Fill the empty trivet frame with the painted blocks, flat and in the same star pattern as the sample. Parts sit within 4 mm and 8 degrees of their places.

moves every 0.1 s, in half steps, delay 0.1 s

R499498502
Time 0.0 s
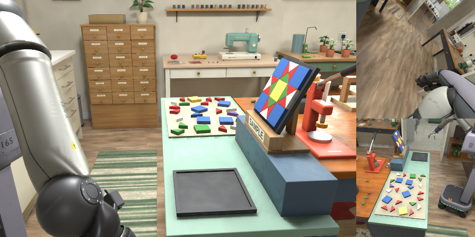C521 R493595311500600500596500471081t513490603i518589604m503590605r489590602e432506360

hold
Ri501500500r500491501
Rm501500500r500464495
Ri502500500m502500500r502446473
Rr502457456
Rr502480461
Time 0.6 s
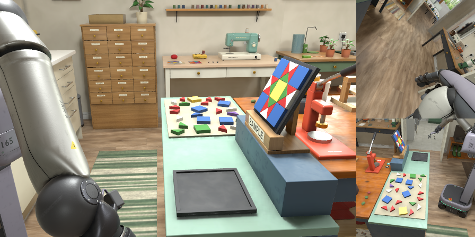C521 R493595311500600500596500471081t513490603i519589604m505590605r490543587e432506360

Rr501497479
hold
Rt500501500i500499500m500499500r500500497
R491498506t500505501i500492501m500495500
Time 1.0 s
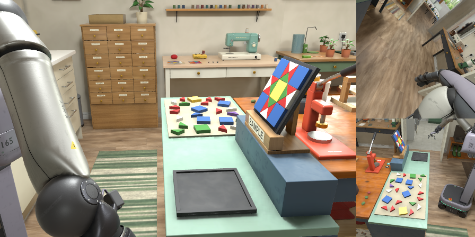C521 R493595311500600500596500471081t513489603i520589604m505590605r492533557e432506360

R480498511
R455498522t500507501m500495500
R428498533m500495500
R404498536500508500500t500513502i500494501m500494501r500500499
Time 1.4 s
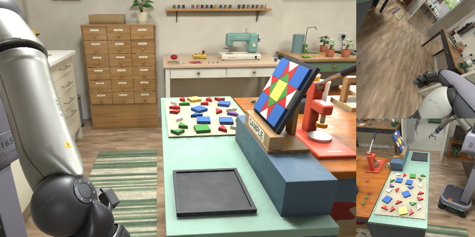C521 R489595313500600500596500471074t513496604i520581605m505584605r492533556e429502360

R393498528500522500500t500501500i501500500m500498500r500501500
R427502520499536502500i500501500e475474539
R484508516499546502500t500495499e493492527
R527510517499544502500e505504513
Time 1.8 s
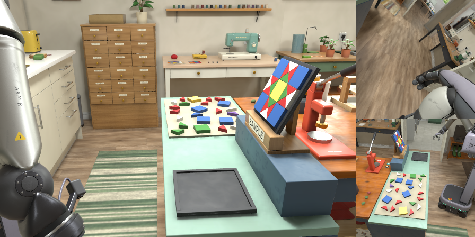C521 R475595317501600500592499461067t513500605i520580606m505581605r491534555e424497365

R539508515500536500500e510508507
R528506512500522500500r500499500e508508506
Re507506505
R504500505500504500500
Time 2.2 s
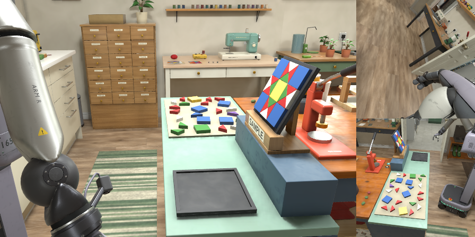C521 R479597319500600500581500441070t513498605i520581606m505581605r492534556e425498367

hold
hold
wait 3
R501496503
hold
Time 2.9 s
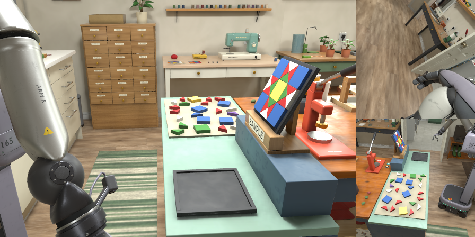C521 R480597319500600500580500440070t513498605i520581606m505581605r492533556e425498367

hold
hold
B500501501
B501504506
B503511515
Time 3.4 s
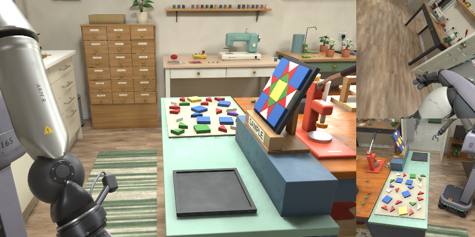C521 R480597320500600500580500440070t513498605i520581606m505581605r492533556e425498367

B505519526
B507527536
B508534545
B509540554
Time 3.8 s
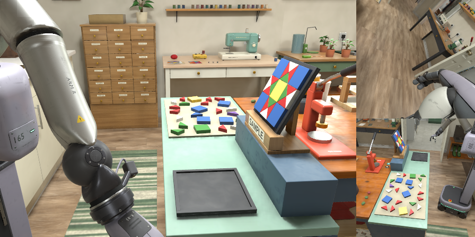C521 R490597334500600500584500446070t513498605i520581606m505581605r492533556e432498378

B509545562
B510549568
B511553573
B512557576
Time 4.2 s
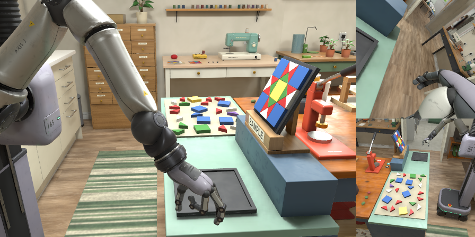C521 R514597381500600500594500465070t513498605i520581606m505581605r492533556e450498416

B512559579
B512559580
B511559580
B511558579
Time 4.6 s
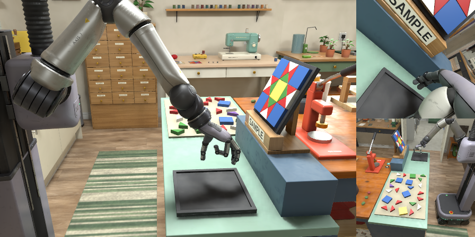C521 R528597431500600500599500485070t513498605i520581606m505581605r492533556e457498447

B511557576
B511553571
B511548564
B510543556
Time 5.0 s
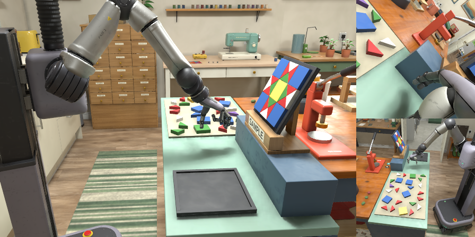C521 R531597489500600500600501508070t513498605i520581606m505581605r492533556e457498488

B508536549
B506529541
B505522532
B504514521
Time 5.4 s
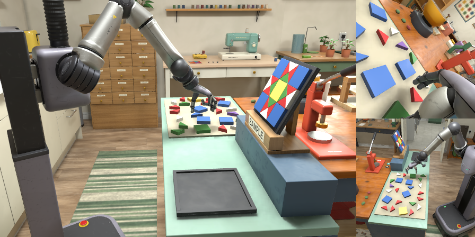C521 R522596530501600499597499524070t513498605i520581606m505581605r492533556e449498520

B503507511
hold
hold
hold
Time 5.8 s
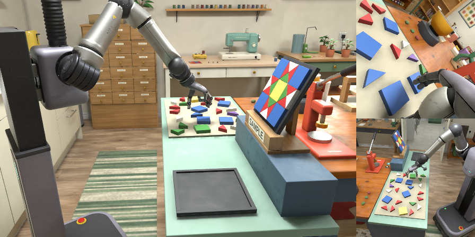C521 R521596536500600500596500527070t513498605i520581606m505581605r492533556e451498522

hold
hold
hold
hold
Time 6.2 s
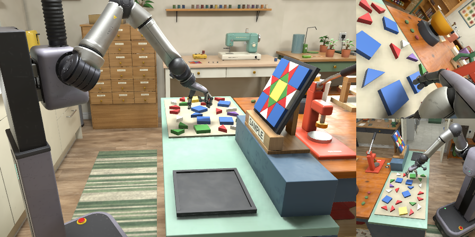C521 R521596536500600500596500527070t513498605i520581606m505581605r492533556e450498522

R509502508
R521502515500502500500
R544502528500506500500
R566502541500508500500
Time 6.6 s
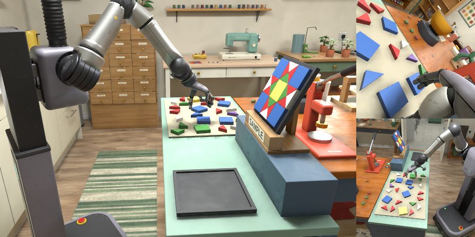C521 R524596538500600500597500526070t513498605i520581606m505581605r492533556e454498519

R592502557500512500500
R603502562500518500500
R577502546500528500500
R533502526500536500500
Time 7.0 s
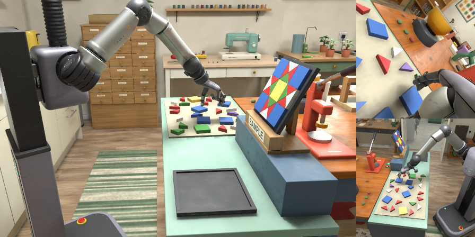C521 R539597546500600500599500516070t513498605i520581606m505581605r492533556e469506511

R472510498498534499500
R432518475499528497500
R421532462501520498500
R432542465500514500500
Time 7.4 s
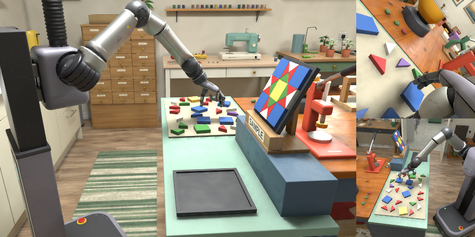C521 R532599544500600500600500499070t513498605i520581606m505581605r492533556e460504521

R457542478
R478534490
R492520497
hold
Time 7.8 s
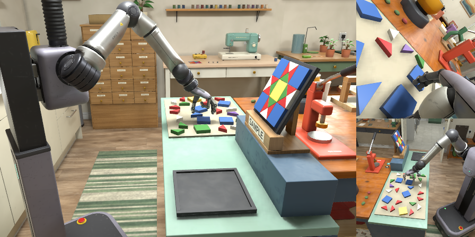C521 R526605540500600500600500495070t513498605i520581606m505581605r492533556e454506529

hold
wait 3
R501504506
R504506508
hold
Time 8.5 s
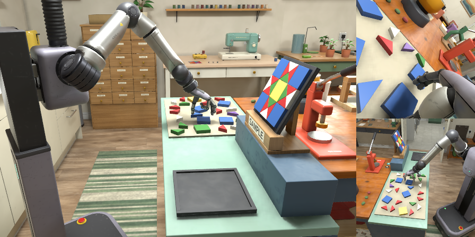C521 R526605540500600500600500495070t513498605i520581606m505581605r492533556e454507529

R504506505
R502504504
hold
hold
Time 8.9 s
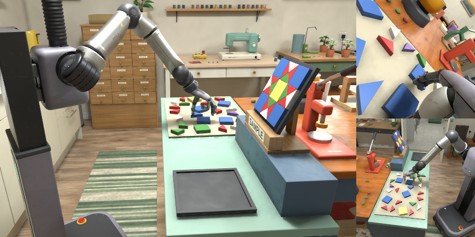C521 R526606541500600500600500495070t513498605i520581606m505581605r492533556e455507529

R501504503
R503508499
R504512498
R504514498
R504514498
R504514498
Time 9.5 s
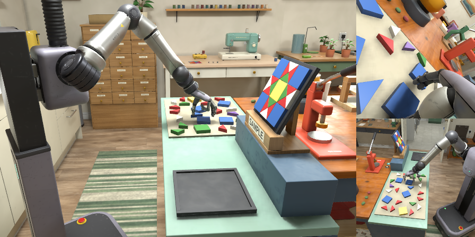C521 R526607540500600500600500495070t513498605i520581606m505581605r492533556e455509530

R504514498
R503514499
R503514502
R502514504
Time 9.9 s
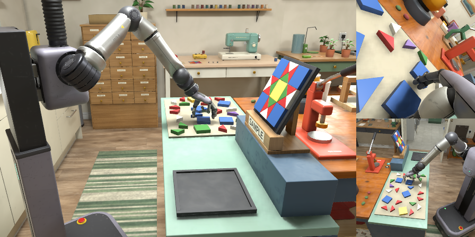C521 R527609539500600500600500495070t513498605i520581606m505581605r492533556e455510532

R502514504
R501514503
R501514503
R502512504
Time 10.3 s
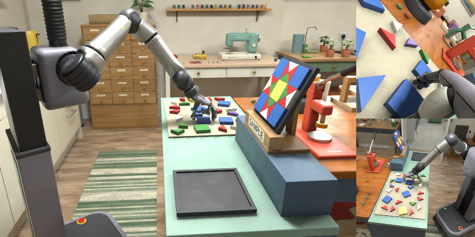C521 R527611539500600500600500495070t513498605i520581606m505581605r492533556e455512533

R502510504
hold
R501508503
hold
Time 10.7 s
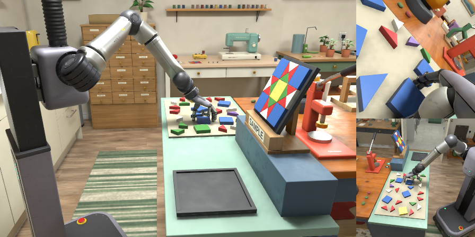C521 R527612539500600500600500495070t513498605i520581606m505581605r492533556e455513534

R501508503
R502508504
R502510504
R502502504
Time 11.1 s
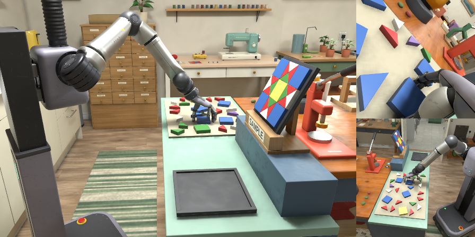C521 R527613539500600500600500495070t513498605i520581606m505581605r492533556e454514535

hold
hold
hold
hold
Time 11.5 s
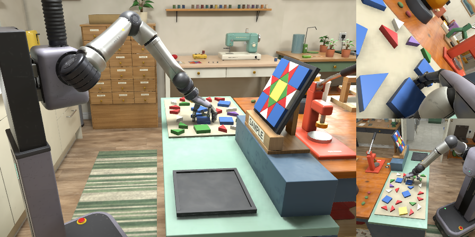C521 R527613539500600500600500495070t513498605i520581606m505581605r492533556e454514535

hold
R501498503t500503500i500498500m500496500
R501494503t500505500i500496500m500495500
R501494503m500495500
Rt500504500i500496500m500495500
